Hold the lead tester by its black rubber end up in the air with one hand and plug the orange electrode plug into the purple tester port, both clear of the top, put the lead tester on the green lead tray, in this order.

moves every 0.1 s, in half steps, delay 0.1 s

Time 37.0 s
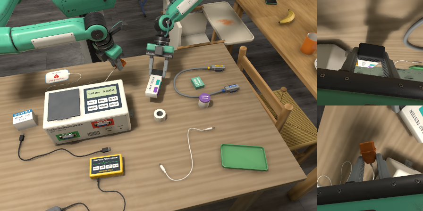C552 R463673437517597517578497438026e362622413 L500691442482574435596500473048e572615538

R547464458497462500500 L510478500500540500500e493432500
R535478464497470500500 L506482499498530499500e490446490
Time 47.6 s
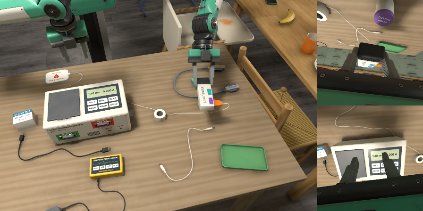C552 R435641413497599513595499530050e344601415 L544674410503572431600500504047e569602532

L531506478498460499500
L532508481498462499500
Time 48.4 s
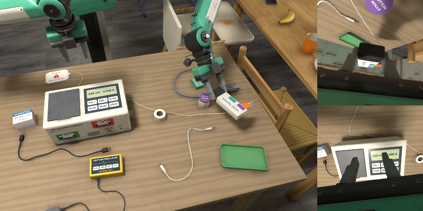C552 R435641413497599513595499530050e344601415 L559679400541573445580500560047e563606515

L528512486498460499500
L528512486498462499500
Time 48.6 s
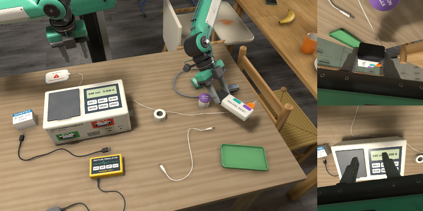C552 R435641413497599513595499530050e344601415 L562680398549573452570500571047e560607509

L526512485500462500500
L525514486500462500500e459520444
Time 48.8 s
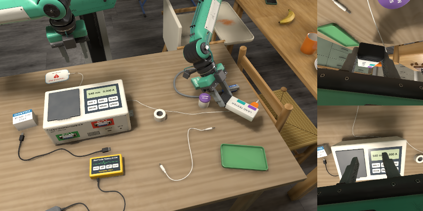C552 R435641413497599513595499530050e344601415 L566682396556573460559500581047e557609504

L524514488498460499500e455524441
L524514488498462499500e452526441
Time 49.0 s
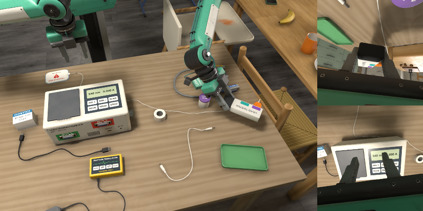C552 R435641413497599513595499530050e344601415 L569684394561573469546500589047e553611499

L523516490500462500500
L523518490500462500500
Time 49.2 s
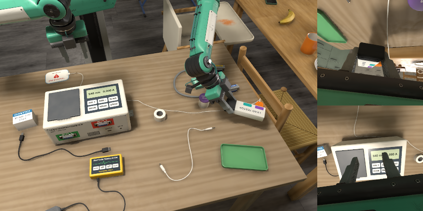C552 R435641412497599513595499530050e344601415 L572686393565573478532500595047e548614493

L520518490500466497500
L509508494500480497500
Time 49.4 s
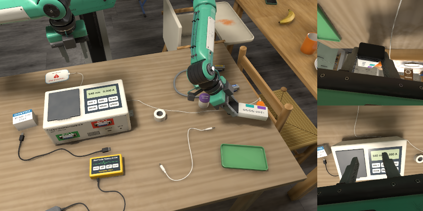C552 R435641413498599513595499530050e344601415 L574688391567573488518500598047e542618487

hold
hold
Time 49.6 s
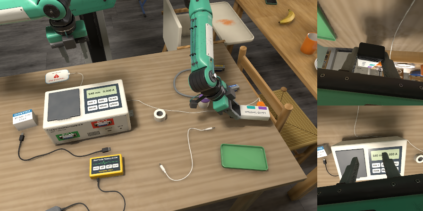C552 R434642412498599513595499530050e344601415 L576690390568573494509500600047e538621484

hold
L500498503
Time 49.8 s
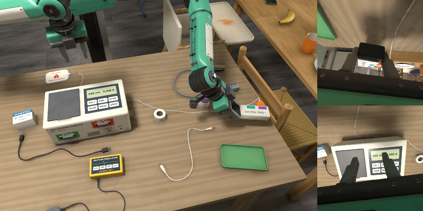C552 R434641413498599513595499530050e344601415 L576689390569573494509500600047e538620484

hold
hold
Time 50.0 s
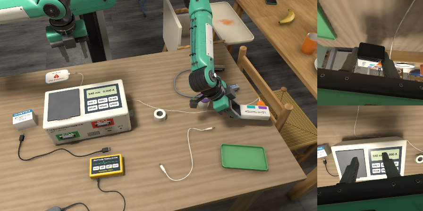C552 R434641413498599513595499530050e344601415 L576689391569573494509500600047e538620484

R500500503 L500496503
hold
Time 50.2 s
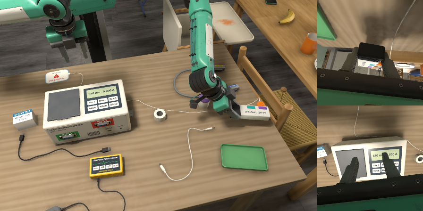C552 R435641412498599513595499530050e344601415 L576690390569573494509500600047e538621484

hold
hold
B503500499
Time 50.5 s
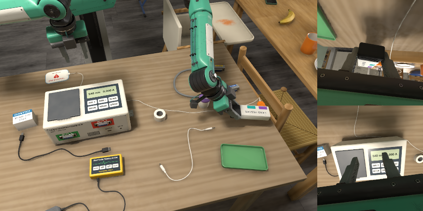C552 R435642413498599513595499530050e344601415 L576690390569573494509500600047e538621484

B512498494
B524496488
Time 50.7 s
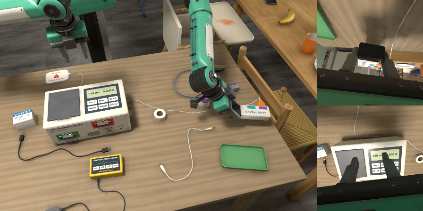C552 R435642412498599512595499530050e344601415 L576689390569573494509500600047e538621483

L498502496501498498500 B533495484
B538494481
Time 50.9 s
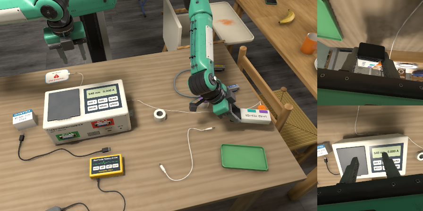C552 R433641408498599512596499529050e343601411 L574689383568573492511500599047e538621476

B539494480
B535495483
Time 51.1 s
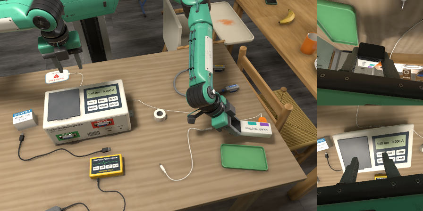C552 R432642398498599513597499526050e341601405 L572690369568572491513499599047e537621464

B525496487
B513498493
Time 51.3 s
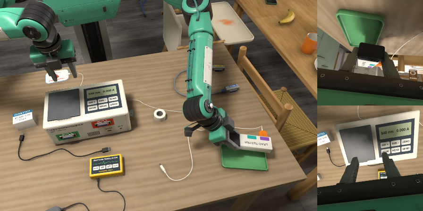C552 R429642389498599513597498523050e339601399 L568690357568572490516499599047e537621453

hold
hold
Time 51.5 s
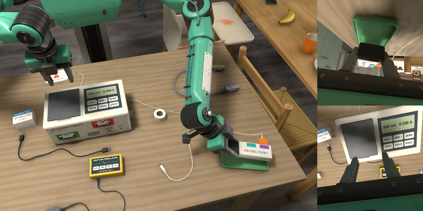C552 R428642386499599513598498522050e338601397 L567690352568572489517499599047e537620448

hold
hold
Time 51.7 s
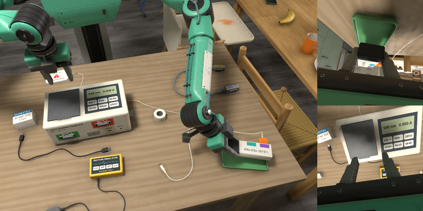C552 R428641387499599513598498522050e338601397 L567689353568572488517500599047e537620448

hold
hold
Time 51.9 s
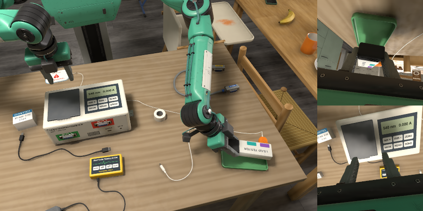C552 R428642387499599513598499522050e338601397 L567689352568572488517500599047e537621448

hold
hold
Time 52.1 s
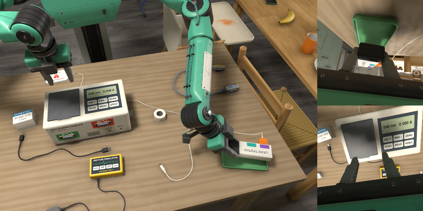C552 R428642386499599513598499522050e338601397 L567690352568572489517499599047e536621448

hold
L499500502
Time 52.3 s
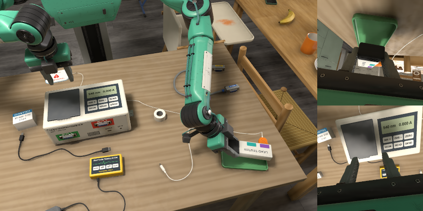C552 R428642387499599513598499522050e338601397 L567689352568572488517500599047e537621448

L497512500
L496526499
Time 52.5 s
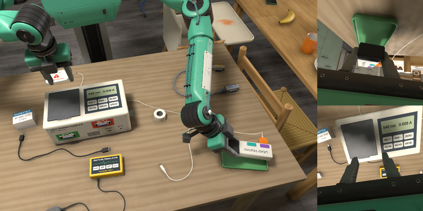C552 R428642386499599513598499522050e338601397 L567690352568572489517500599047e536621448

L496538499
L497540500497502500500
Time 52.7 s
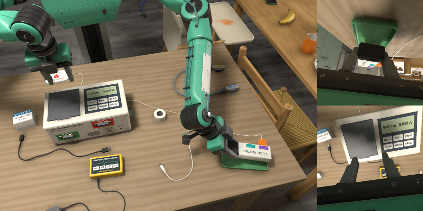C552 R428642386499599513598499522050e338601397 L566693352568572489517499599047e535623447

L498534503
L499526504
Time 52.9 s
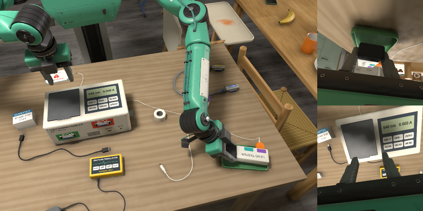C552 R428642386499599513598499522050e338601397 L566698352568573488518500598047e534626447

L499516504
L499510502
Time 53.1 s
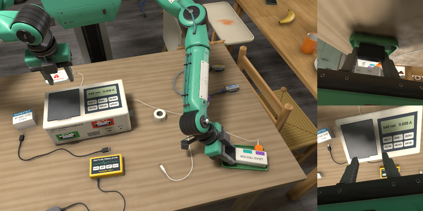C552 R428642386499599513598499522050e338601397 L566701352568573487518501598047e534628447

L499502502500500500500
hold
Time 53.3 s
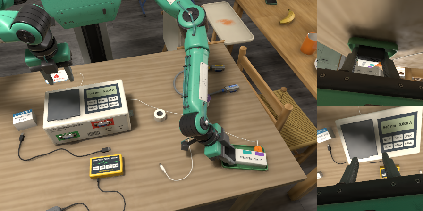C552 R428642386499599513598499522050e338601397 L566703352568573487518501598047e533629447

hold
L500498503500500500510
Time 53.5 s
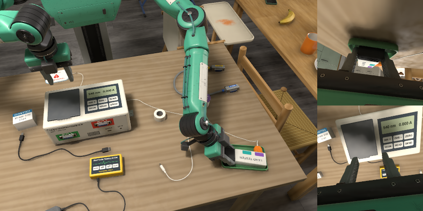C552 R428642387499599513598499522050e338601397 L566703352567573488518500598047e533629447

L499494502500500500506
L498478503
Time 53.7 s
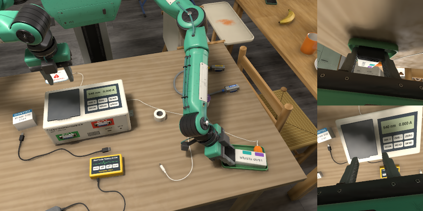C552 R428642386499599513598499522050e338601397 L566703352567573488518500598057e533629447

L495458504500500500527
L491434506e509460504
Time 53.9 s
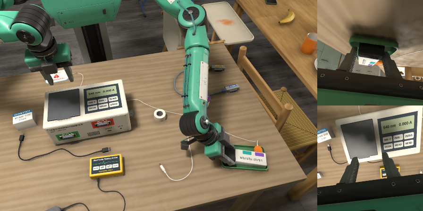C552 R428642386499599513598499522050e338601397 L566700352567573488518500598054e533628447

L485416506e510450503
L478406506e509446504
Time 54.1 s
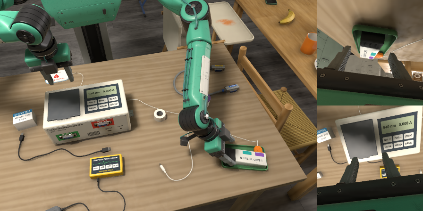C552 R428642386499599513598499522050e338601397 L565692352567573488518500598080e535624448

L471408508
L474422508
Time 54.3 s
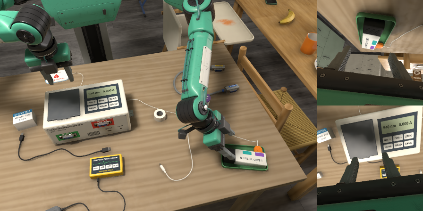C552 R428642387499599513598499522050e338601397 L562682352567573487518500598080e537617449

L480442507
L489468504
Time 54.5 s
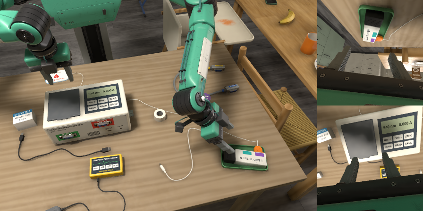C552 R428642387499599513598498522050e338601397 L559674353567573488518500598080e539612450

L496488502
L499498502
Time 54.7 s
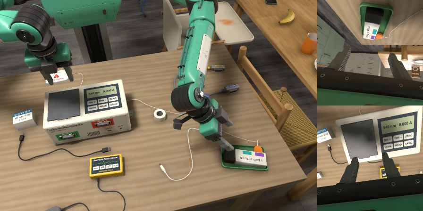C552 R428642387499599513598498522050e338601397 L559672353567573488518500598080e539610450

hold
hold
hold
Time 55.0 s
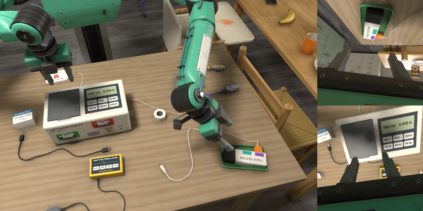C552 R428642386499599513598499522050e338601397 L559672353567573488518500598080e539610450

hold
L499496504
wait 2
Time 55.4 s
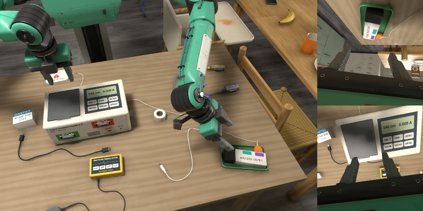C552 R428642386499599513598499522050e338601397 L559672353567573488518500598080e539610450

hold
hold
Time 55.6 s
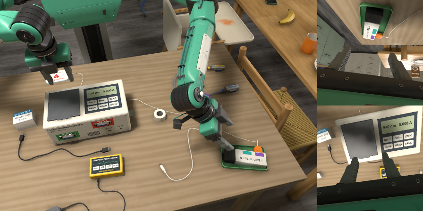C552 R428642386499599513598499522050e338601397 L559672353567573488518500598080e539610450

L499498502
hold
